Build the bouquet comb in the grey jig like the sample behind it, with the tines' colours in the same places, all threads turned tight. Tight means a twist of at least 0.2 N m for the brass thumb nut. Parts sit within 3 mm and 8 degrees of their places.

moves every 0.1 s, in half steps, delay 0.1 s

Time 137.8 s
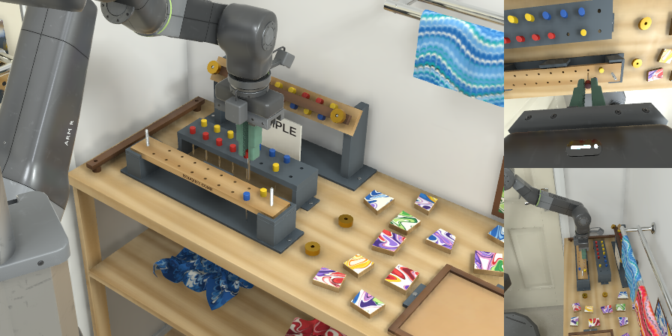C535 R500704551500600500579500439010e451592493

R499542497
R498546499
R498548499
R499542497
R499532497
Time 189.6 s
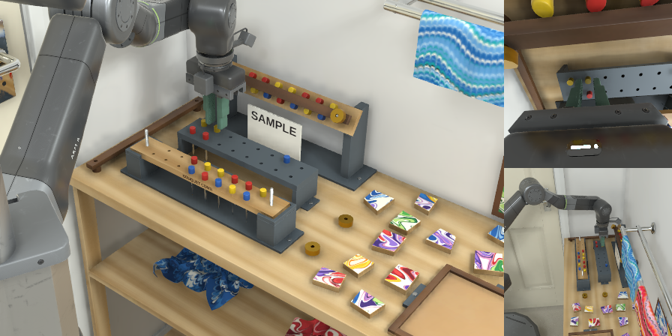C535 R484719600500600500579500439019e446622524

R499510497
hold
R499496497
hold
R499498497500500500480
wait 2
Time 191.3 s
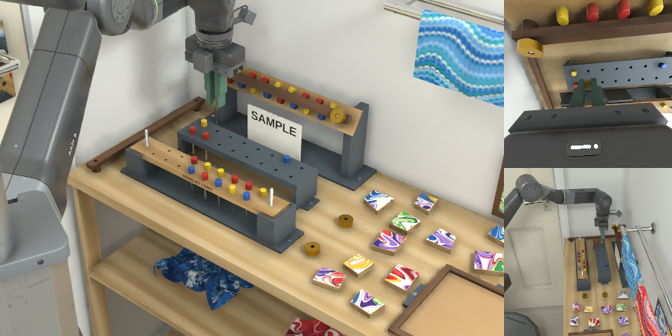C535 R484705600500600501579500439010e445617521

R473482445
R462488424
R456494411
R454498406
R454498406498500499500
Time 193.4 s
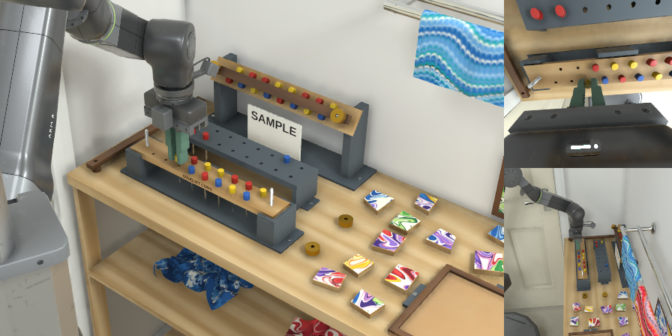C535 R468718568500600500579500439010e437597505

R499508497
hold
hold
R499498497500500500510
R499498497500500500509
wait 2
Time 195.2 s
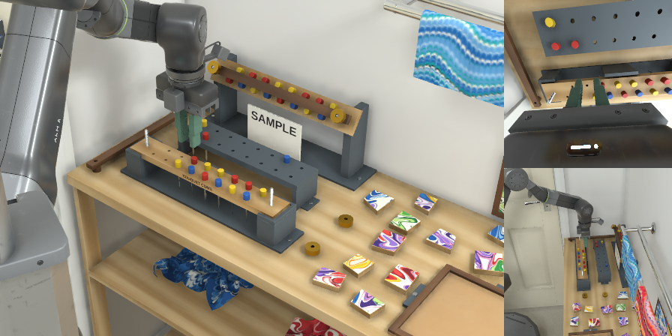C535 R473715580500600500579500439019e439604511

R523506553
R514510537
R508516520
R504520508
R502526501
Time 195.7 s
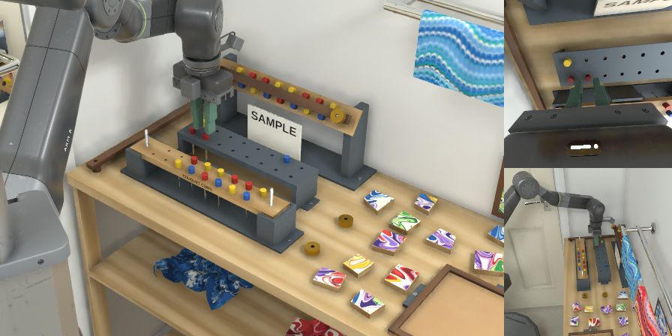C535 R479717593500600499579500439019e442615520

R499520497
R499510497
hold
hold
hold
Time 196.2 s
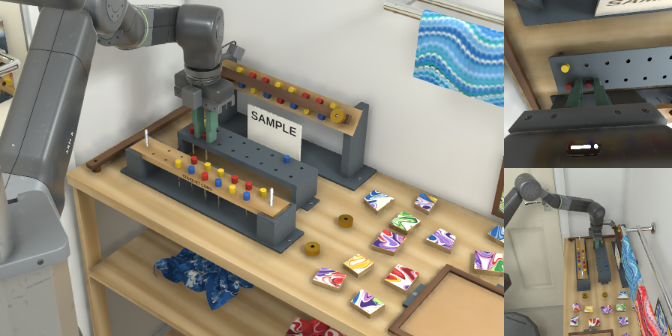C535 R479722594500600500579500439019e443617521

hold
R499496497
hold
hold
hold
R499498497500500500480
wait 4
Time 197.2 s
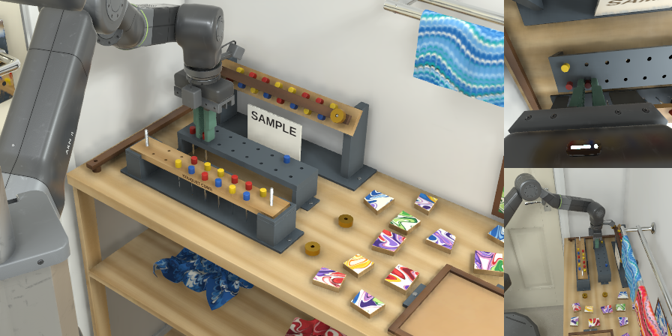C535 R479722594500600500579500439010e443617521

hold
R499484497
R500462496
R501440496
R501422498
R497426497
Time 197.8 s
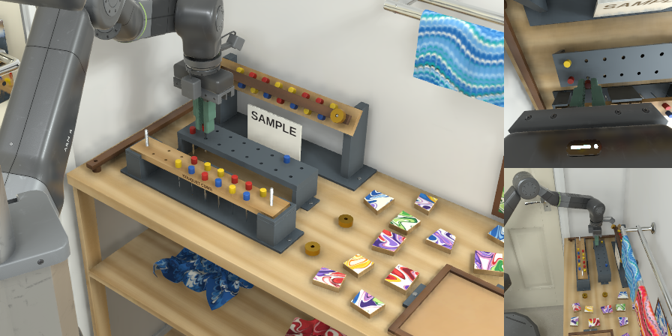C535 R479715593500600500579500439010e442614519

R495446492
R488470476
R476482455
R466488438
R461494428
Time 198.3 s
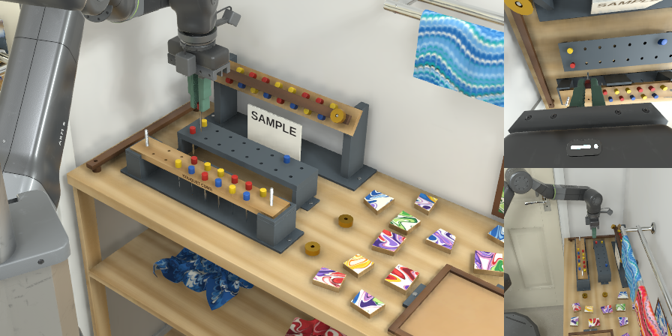C535 R476702589500600500579500439010e440605512

R466500436
R476502455
R488502476500500500500
R495502490
hold
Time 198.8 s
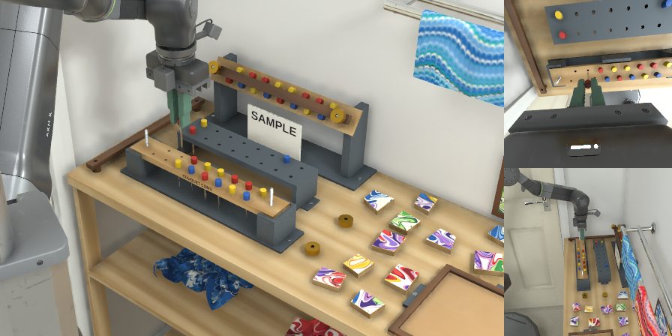C535 R469702575500600500579500439010e436596503

hold
hold
R499510497
R498526499
R498538499
R499542497
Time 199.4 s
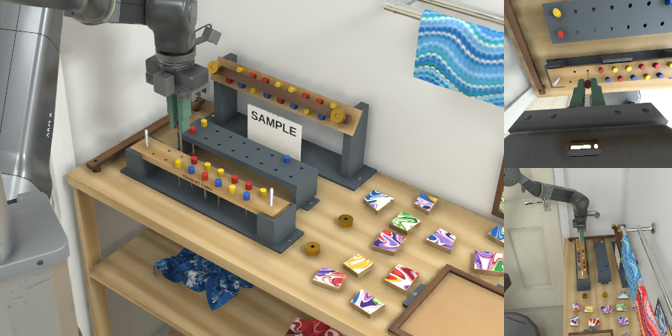C535 R469706575500600500579500439010e436597504

R499546497
R499548497
R499542497
R501528498
R501514498
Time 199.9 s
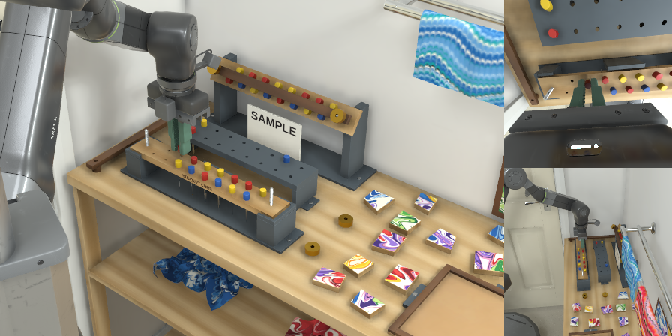C535 R468718575500600500579500439010e437602510

hold
R499498497
hold
R499498497500500500510
R499498497500500500509
hold
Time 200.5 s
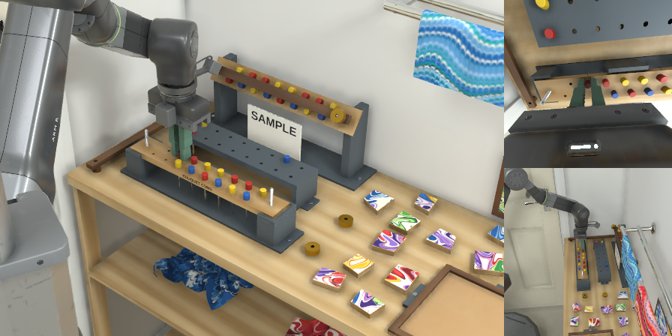C535 R469720575500600500579500439010e437603511

hold
R499496497
R499482497
R503468497
R522470498
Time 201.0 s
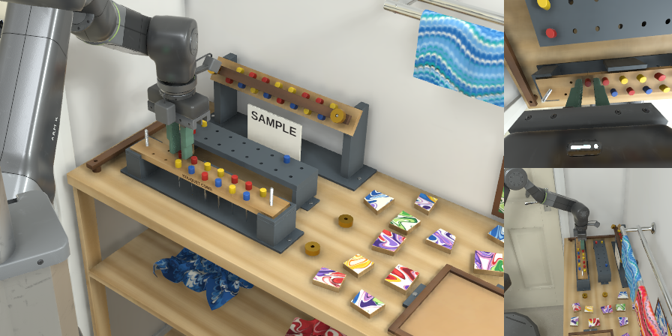C535 R469718575500600500579500439019e437602510

R546482498
R575492498
R598496496
R607498495
R607498495
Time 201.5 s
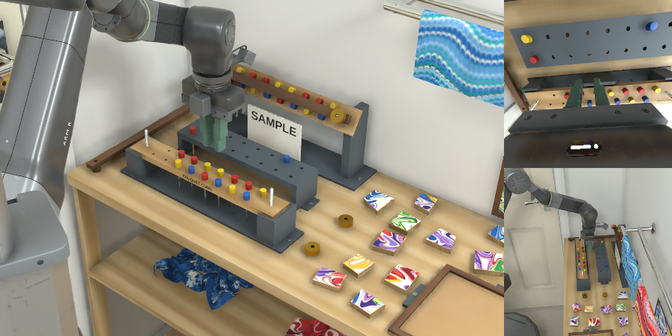C535 R487715575500600500579500439019e445603509

R606498497
R601498497
R587502496
R568508495
R542514496
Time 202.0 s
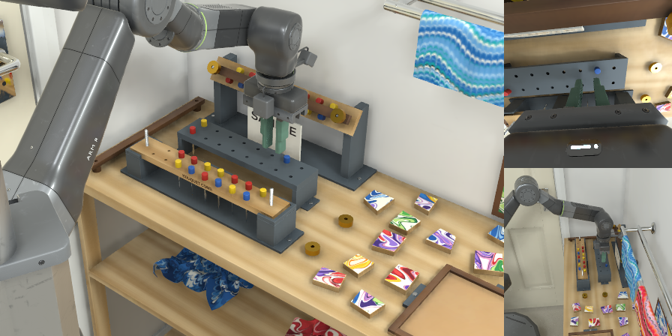C535 R513715574500600500579500439019e460612511

R520518499
R506524500
R501526498
R499516497
hold
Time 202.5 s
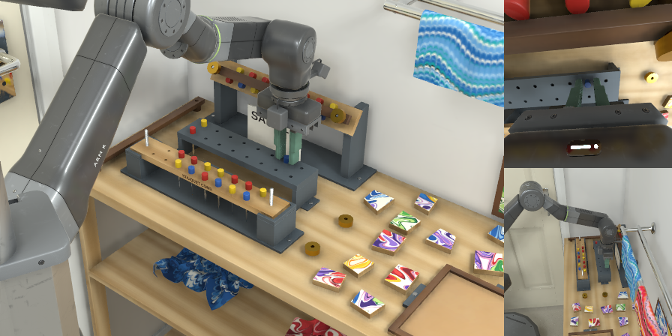C535 R518721574500600500579500439019e464617513

hold
R499498497500500500480
hold
hold
hold
R498494499
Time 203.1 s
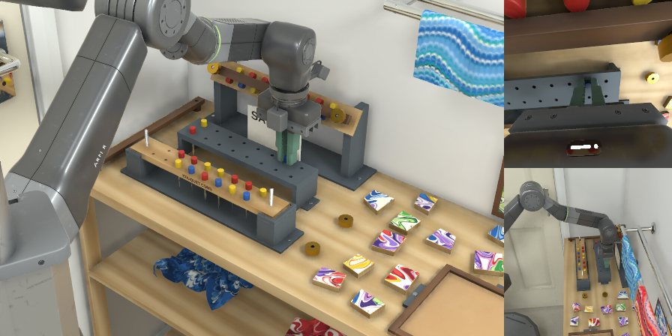C535 R518722574500600500579500439010e464617513

R498476499
R499452497
R499430497
R499420497
R493436497
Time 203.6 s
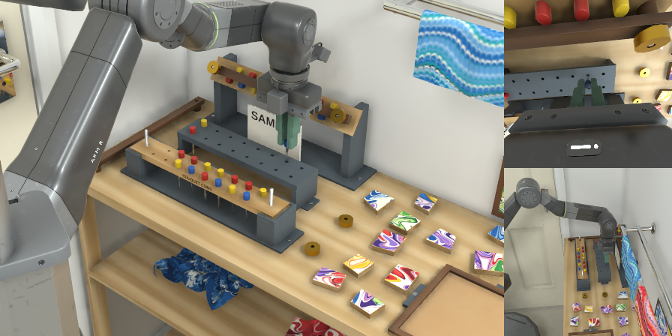C535 R518710574500600500579500439010e463613511

R482458497
R456478497
R431484496
R412492495
R404496494
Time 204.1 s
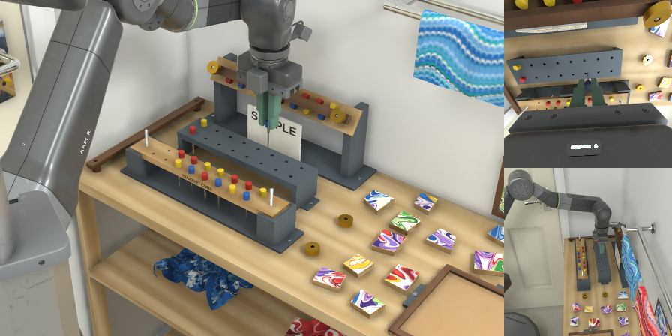C535 R507702574500600500579500439010e457606507

R401498495
R401498495
R401498495
R401498495
R402498493
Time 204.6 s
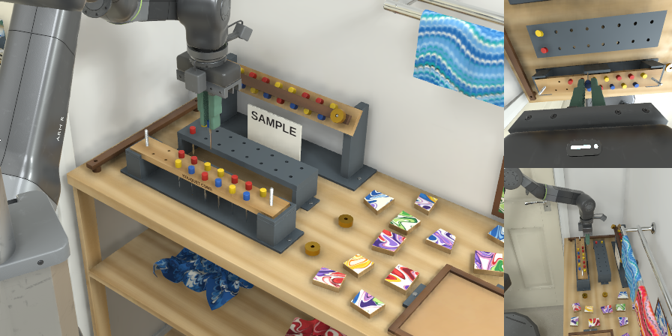C535 R480702573501600500579499439010e442597503

R407500493
R429500495
R458502497
R482502497
hold
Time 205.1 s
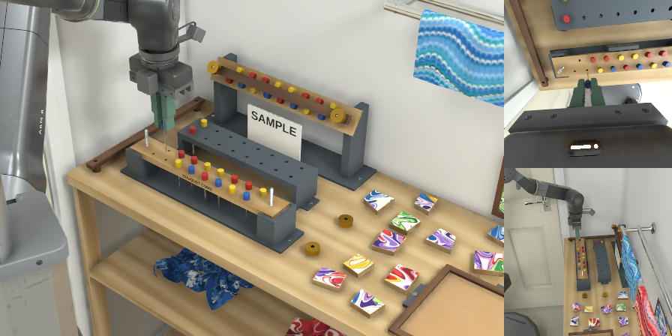C535 R462703573500600500579499439010e432593501

R499498497502500501500
hold
hold
R501512498
R501528498
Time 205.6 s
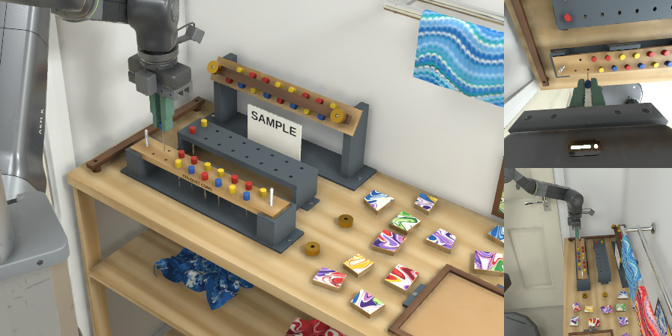C535 R461703573500600500579500439010e432593501

R501538498
R499542497
R499546497
R499548497
R499542497
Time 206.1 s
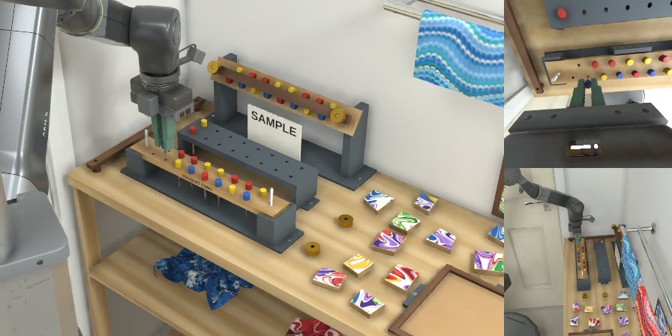C535 R461714573500600500579500439010e433597505

R499530497
R499514497
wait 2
R499500497500500500510
R499500497500500500509
hold
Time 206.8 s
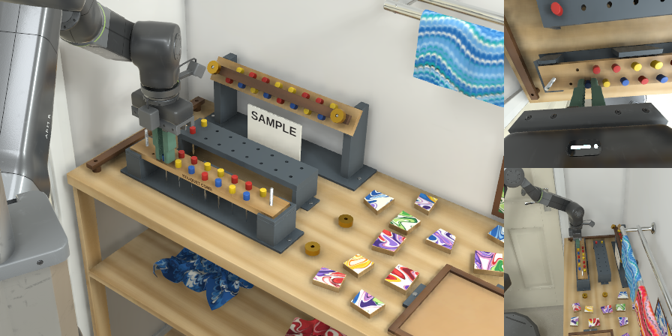C535 R461720573500600500579500439010e434600509

hold
R501488498
R501472498
R505468508
R513476528
